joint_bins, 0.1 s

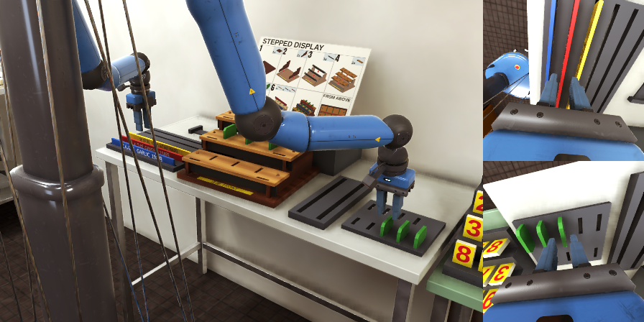R joints 49 12 76 7 -80 -40, 397 -544 72, 17 -2 -98, 17 99 1, 28. L joints 16 21 69 0 -90 -117, 542 351 102, 0 0 -100, 98 -18 0, 27. Torso joints 845. Base. Camera -677 -716 636, 81 44 -39, 48 -88 0

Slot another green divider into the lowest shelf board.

128 129 124 128 131 128 75 128 128 128 128 128 128 72 128 128 128 128
